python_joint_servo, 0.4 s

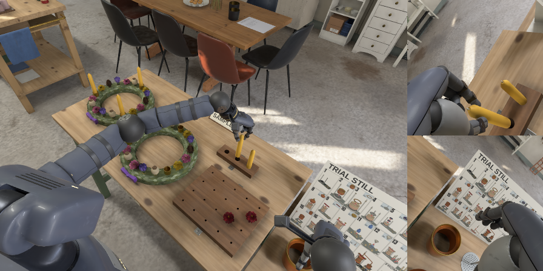R joints 91 82 -66 120 80 -83 37, 470 -364 215, 0 0 -100, 100 0 0, 96, tips 15 -12 123, 21 106 124, 4 106 125, -13 107 122, -28 104 102. L joints 86 10 -70 51 70 -66 8, 729 17 136, 0 0 -100, -86 52 0, 5, tips 15 -32 124, 16 -61 125, 6 -44 68, -10 -41 60, -21 -40 54. Torso joints 650. Base. Camera 105 -287 869, 53 42 -73, 65 -76 4
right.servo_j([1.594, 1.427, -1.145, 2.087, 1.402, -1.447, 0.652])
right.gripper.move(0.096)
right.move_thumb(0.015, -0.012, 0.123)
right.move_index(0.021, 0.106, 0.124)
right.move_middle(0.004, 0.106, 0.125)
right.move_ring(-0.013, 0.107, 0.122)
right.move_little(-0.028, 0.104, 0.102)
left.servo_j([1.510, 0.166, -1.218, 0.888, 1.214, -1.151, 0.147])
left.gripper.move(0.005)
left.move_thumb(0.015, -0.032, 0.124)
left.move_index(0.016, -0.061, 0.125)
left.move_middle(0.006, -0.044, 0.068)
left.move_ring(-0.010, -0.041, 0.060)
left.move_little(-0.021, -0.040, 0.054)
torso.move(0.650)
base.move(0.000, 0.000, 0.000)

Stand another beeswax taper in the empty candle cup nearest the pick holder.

right.servo_j([1.598, 1.424, -1.142, 2.083, 1.406, -1.454, 0.650])
left.servo_j([1.549, 0.407, -1.216, 1.298, 1.266, -1.280, 0.289])
left.gripper.move(0.000)
left.move_thumb(0.016, -0.040, 0.122)
left.move_index(0.017, -0.053, 0.123)
left.move_middle(0.007, -0.044, 0.064)
left.move_ring(-0.010, -0.042, 0.057)
left.move_little(-0.021, -0.040, 0.052)
torso.move(0.648)
